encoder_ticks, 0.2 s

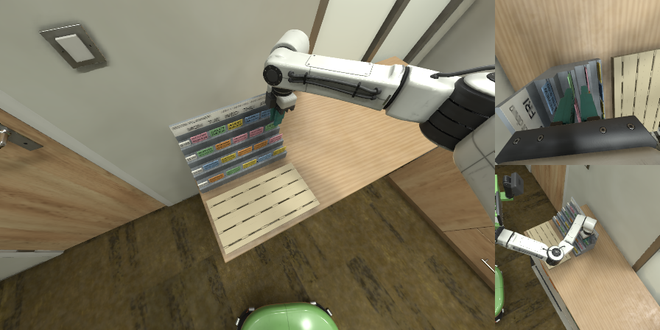R joints 32 79 -96 87 79 -83 -55, 923 56 148, 0 0 -100, -93 -37 0, 16. Torso joints 521. Base. Head -4 62. Camera 507 190 596, 47 -4 -88, -8 -100 0
2410,2944,951,3039,2945,1102,1421,16,521,0,0,2048,1999,2753

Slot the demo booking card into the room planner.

2494,2960,948,3171,2950,1080,1467,16,520,0,0,2048,1998,2752
